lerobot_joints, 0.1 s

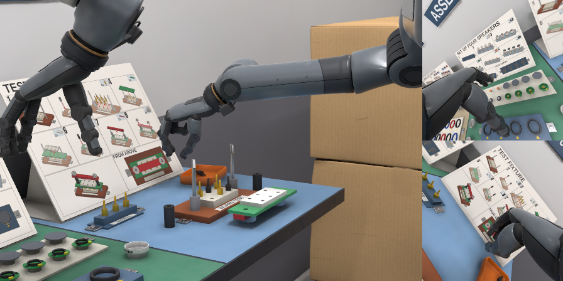R joints -2 43 1 83 35 -32 -3, 569 -552 93, 24 -18 -95, 97 0 25, 14, tips 17 32 123, 25 63 125, 6 63 124, -13 40 66. L joints 83 35 -85 82 -126 63 -105, 606 -30 217, 0 0 -100, -100 1 0, 96, tips 17 13 122, 29 -106 123, 6 -107 125, -18 -107 121. Torso joints 777. Camera 181 862 419, 21 -96 -20, -98 -21 -3
{"right_j1.pos": -1.5, "right_j2.pos": 42.5, "right_j3.pos": 0.6, "right_j4.pos": 83.0, "right_j5.pos": 35.4, "right_j6.pos": -32.0, "right_j7.pos": -3.3, "right_grip.pos": 15, "right_thumb_x.pos": 16.6, "right_thumb_y.pos": 32.0, "right_thumb_z.pos": 123.4, "right_index_x.pos": 24.9, "right_index_y.pos": 62.7, "right_index_z.pos": 124.6, "right_middle_x.pos": 5.6, "right_middle_y.pos": 62.8, "right_middle_z.pos": 124.5, "right_ring_x.pos": -13.1, "right_ring_y.pos": 40.1, "right_ring_z.pos": 66.4, "left_j1.pos": 82.9, "left_j2.pos": 35.1, "left_j3.pos": -84.5, "left_j4.pos": 82.2, "left_j5.pos": -126.0, "left_j6.pos": 63.2, "left_j7.pos": -104.5, "left_grip.pos": 100, "left_thumb_x.pos": 16.9, "left_thumb_y.pos": 12.6, "left_thumb_z.pos": 122.0, "left_index_x.pos": 29.1, "left_index_y.pos": -106.0, "left_index_z.pos": 123.5, "left_middle_x.pos": 5.6, "left_middle_y.pos": -106.9, "left_middle_z.pos": 124.6, "left_ring_x.pos": -18.0, "left_ring_y.pos": -107.0, "left_ring_z.pos": 121.0, "t1.pos": 776.5}

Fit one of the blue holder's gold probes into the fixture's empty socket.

{"right_j1.pos": 1.6, "right_j2.pos": 34.2, "right_j3.pos": 0.9, "right_j4.pos": 85.6, "right_j5.pos": 21.4, "right_j6.pos": -40.3, "right_j7.pos": 7.4, "right_grip.pos": 14, "right_thumb_x.pos": 16.7, "right_thumb_y.pos": 31.0, "right_thumb_z.pos": 123.4, "right_index_x.pos": 25.2, "right_index_y.pos": 62.4, "right_index_z.pos": 124.6, "right_middle_x.pos": 5.6, "right_middle_y.pos": 61.8, "right_middle_z.pos": 124.4, "right_ring_x.pos": -13.2, "right_ring_y.pos": 40.6, "right_ring_z.pos": 66.8, "left_j1.pos": 82.8, "left_j2.pos": 35.1, "left_j3.pos": -84.5, "left_j4.pos": 82.2, "left_j5.pos": -126.1, "left_j6.pos": 63.2, "left_j7.pos": -104.5, "left_grip.pos": 100, "left_thumb_x.pos": 16.8, "left_thumb_y.pos": 12.6, "left_thumb_z.pos": 122.0, "left_index_x.pos": 29.1, "left_index_y.pos": -106.0, "left_index_z.pos": 123.5, "left_middle_x.pos": 5.6, "left_middle_y.pos": -106.9, "left_middle_z.pos": 124.6, "left_ring_x.pos": -18.0, "left_ring_y.pos": -107.0, "left_ring_z.pos": 121.0, "t1.pos": 776.5}
